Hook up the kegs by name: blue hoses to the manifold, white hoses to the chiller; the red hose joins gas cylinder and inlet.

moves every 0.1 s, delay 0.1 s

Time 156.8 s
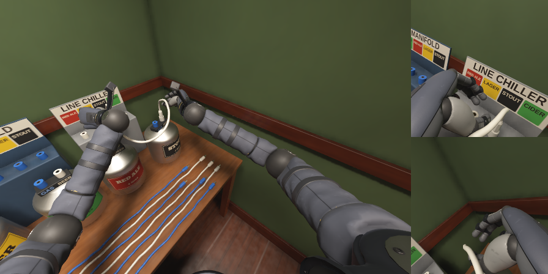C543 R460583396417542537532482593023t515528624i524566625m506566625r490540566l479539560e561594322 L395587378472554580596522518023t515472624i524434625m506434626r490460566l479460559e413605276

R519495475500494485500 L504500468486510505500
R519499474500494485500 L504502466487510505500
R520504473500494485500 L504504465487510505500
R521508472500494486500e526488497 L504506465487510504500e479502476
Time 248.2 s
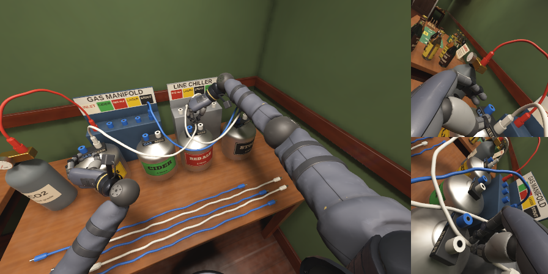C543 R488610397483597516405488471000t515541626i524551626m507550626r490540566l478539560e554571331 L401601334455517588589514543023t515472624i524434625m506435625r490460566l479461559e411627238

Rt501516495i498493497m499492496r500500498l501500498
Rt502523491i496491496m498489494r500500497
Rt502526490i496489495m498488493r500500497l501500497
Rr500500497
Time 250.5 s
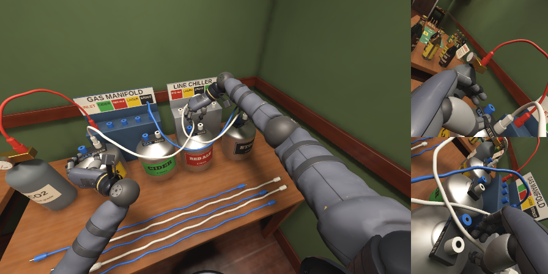C543 R488609397483597516405488471022t515529624i525565626m506565625r490540565l479539559e554571331 L401601334455517588589514543023t515472624i524434625m506435625r490460566l479461559e411627238

Ri499500500
hold
hold
R500501501
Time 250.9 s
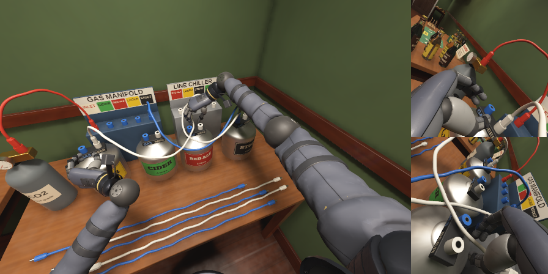C543 R488609397483597516405488471024t515528624i523566626m507567625r490540566l479539560e554571331 L401601334455517588589514543023t515472624i524434625m506435625r490460566l479461559e411627238

R500503501
R499505501m500499500
R499506502
R500506502
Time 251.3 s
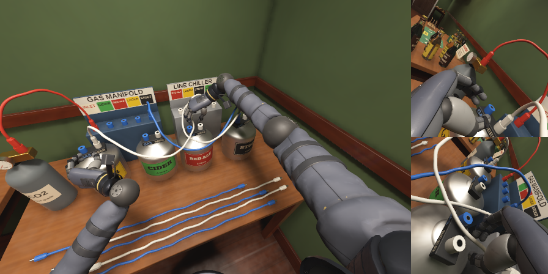C543 R488611398482597516405488471024t515528624i523566626m507566625r490540566l479539560e553571331 L401601334455517588589514543023t515472624i524434625m506435625r490460566l479461559e411627238

R500504502
hold
R500500500
hold
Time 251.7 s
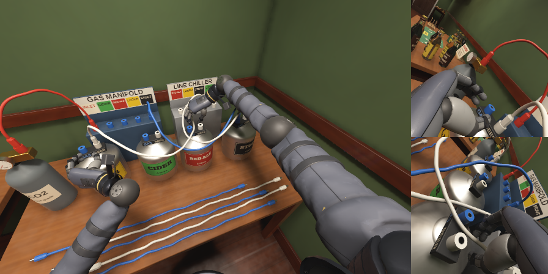C543 R488612398482597516405488471023t515528624i523566626m507566625r490540566l479539560e551571330 L401601334455517588589514543023t515472624i524434625m506435625r490460566l479461559e411627238

hold
R498502500t500505500i500494500m500495500
R496503500
R496502500t500505500i500494500m500495500
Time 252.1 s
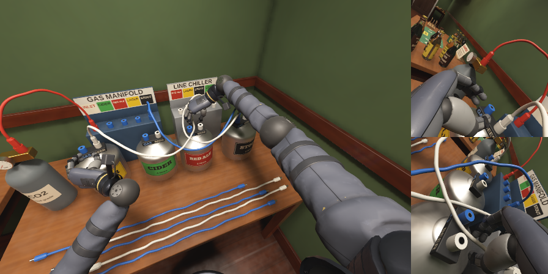C543 R488613398482597516405488471018t515530624i524563626m507563625r490540566l479539560e551571330 L401601334455517588589514543023t515472624i524434625m506435625r490460566l479461559e411627238

Rt500504500i500494500m500495500
R500500500t500504500i500494500m500495500
Rt500504500i500493499m500495500
Rt500505500i500493499m500495500
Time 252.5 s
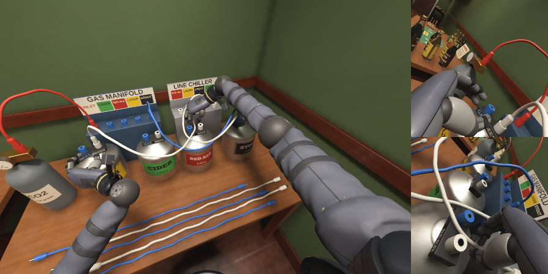C543 R487613398483597516405488471008t515534624i524557626m507558625r490540566l479539560e550571330 L401601334455517588589514543023t515472624i524434625m506435625r490460566l479461559e411627238

Rt500506500i500493499m500494500
Rt499502499i499493498m499493499
Ri499497499m499492499
Rt500510497i498495498m499495497
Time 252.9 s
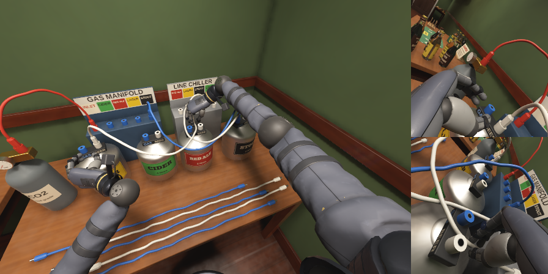C543 R487613398483597516405488471005t515532626i525552626m507553627r490540566l479539560e550571330 L401601334455517588589514543023t515472624i524434625m506435625r490460566l479461559e411627238

Rt501519495i498493498m499493496r500500498l500500498
Rt502526492i497489496m499491494r500500497l501500497
Rt502527490i497488495m499489493r500500497
R501499500r500500497l501501497
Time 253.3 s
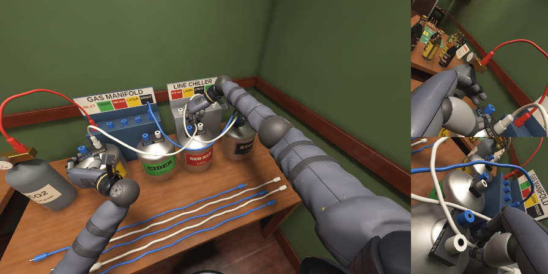C543 R487613398482597516405488471004t515534626i524552626m506553627r490540564l479539558e550571331 L401601334455517588589514543023t515472624i524434625m506435625r490460566l479461559e411628238

R501496499r500500497
R502490497r500500497l500500498
R504483493m499488494r500500497l500500498
R506478488l500500498e525498500
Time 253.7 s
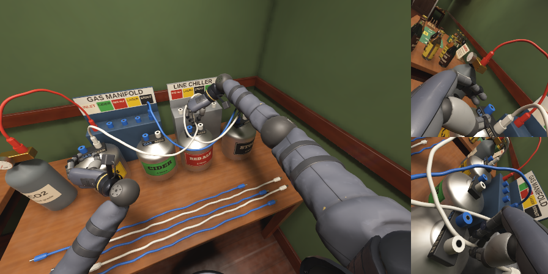C543 R488610397483597516405488471003t516535625i525552626m506553626r490540560l479540555e552571330 L401601334455517588589514543023t515472624i524434625m506435625r490460566l479461559e411627238

R507476483r500501497l500501498
R508476480l500501498
R508478477
R508481475r500501499l500501499
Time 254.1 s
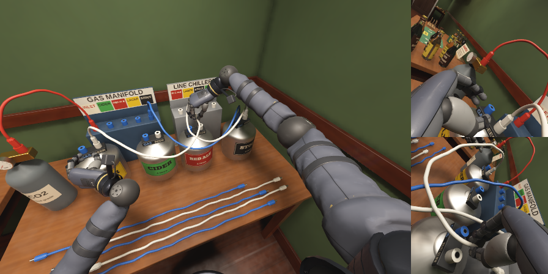C543 R491600390483597517405488471003t516535625i525552626m507553626r490541557l479541552e563571330 L401601334455517588589514543023t515472624i524434625m506435625r490460566l479461559e411628238

R509483473
R509484473r499501499
R509485472r499501499e525499493
R508487471e524498493
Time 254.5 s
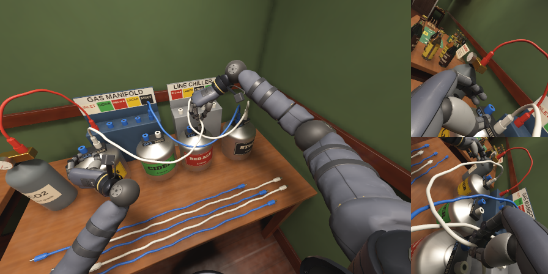C543 R495593378483597517405488471003t516535625i525552626m507553626r490542556l478542551e575572327 L401601334455517588589514543023t515472624i524434625m506435625r490460566l479461559e411628238

R508488470e523499492
R508489470e521500492
R509490470r500501500e521499491
R508492471
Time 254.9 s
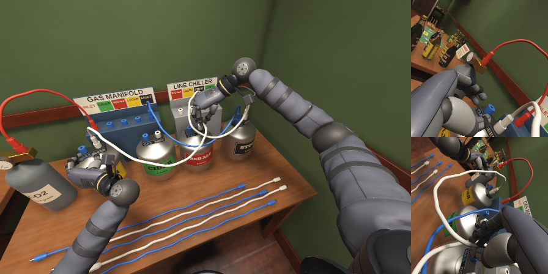C543 R498587365483597517405488471003t516535625i525552626m507553626r490542556l478542551e586571324 L401601334455517588589514543023t515472624i524434625m506435625r490460566l479461559e411627238

R507493474
R505495479
R503496486
R502498492
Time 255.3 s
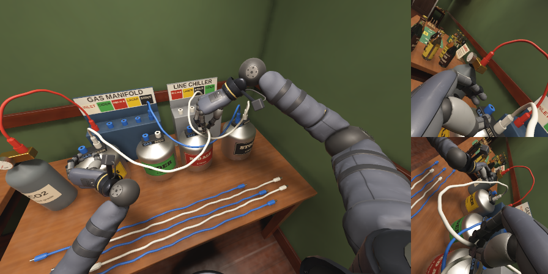C543 R501585355483597516405488471003t516535625i525552626m507553626r490543556l478542551e593572321 L401601334455517588589514543023t515472624i524434625m506435625r490460566l479461559e411628238

hold
hold
R500500500500499500500
hold
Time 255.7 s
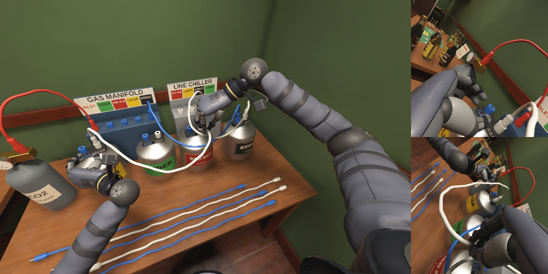C543 R501585353482597516405488471003t516535625i525552626m507553626r490543556l478542551e594572320 L401601334455517588589514543023t515472624i524434625m506435625r490460566l479461559e411628238

hold
hold
hold
hold
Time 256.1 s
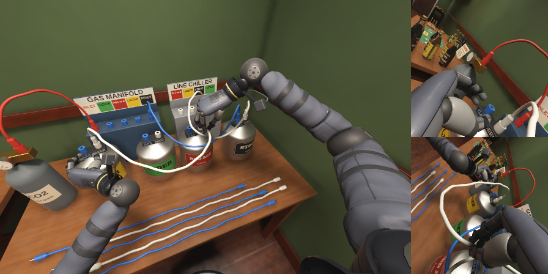C543 R501585353482597516405488470003t516535625i525552626m507553626r490543556l478542551e594572320 L401601334455517588589514543023t515472624i524434625m506435625r490460566l479461559e411628238

hold
hold
hold
hold
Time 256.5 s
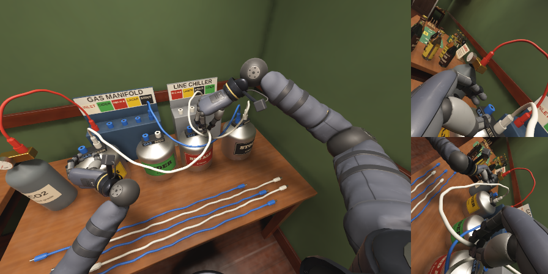C543 R501585353482597516405488470003t516535625i525552626m507553626r490543556l478542551e594572320 L401601334455517588589514543023t515472624i524434625m506435625r490460566l479461559e411628238

hold
hold
hold
hold
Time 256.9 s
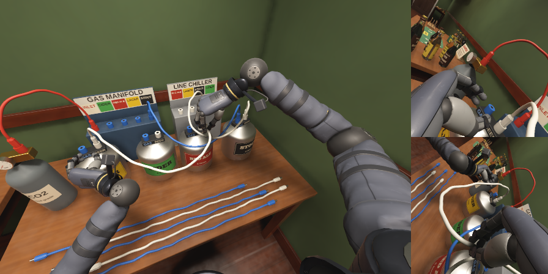C543 R501585353482597516405488470003t516535625i525552626m507553626r490543556l478542551e594572320 L401601334455517588589514543023t515472624i524434625m506435625r490460566l479461559e411628238

hold
hold
hold
hold
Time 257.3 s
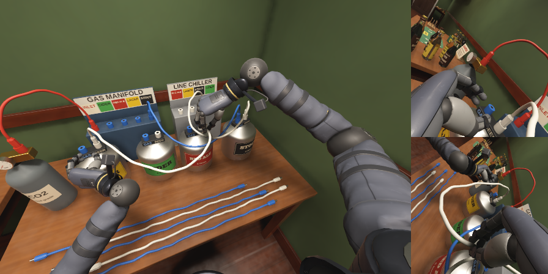C543 R501585353482597516405488470003t516535625i525552626m507553626r490543556l478542551e594572320 L401601334455517588589514543023t515472624i524434625m506435625r490460566l479461559e411628238

hold
hold
hold
hold
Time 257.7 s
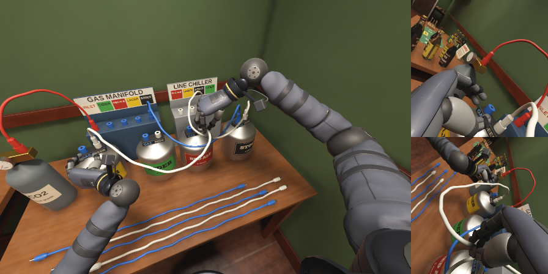C543 R501585353482597516405488470003t516535625i525552626m507553626r490543556l478542551e594572320 L401601334455517588589514543023t515472624i524434625m506435625r490460566l479461559e411628238

hold
hold
hold
hold
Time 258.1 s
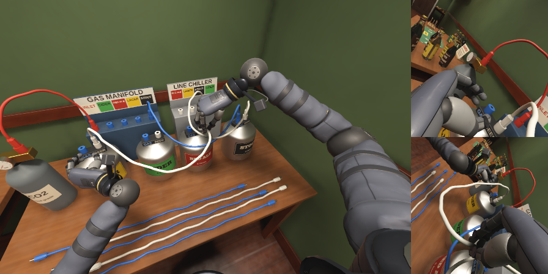C543 R501585353482597516405488470003t516535625i525552626m507553626r490543556l478542551e594572320 L401601334455517588589514543023t515472624i524434625m506435625r490460566l479461559e411628238

hold
hold
R500495500500503500500
R500490500500507500500
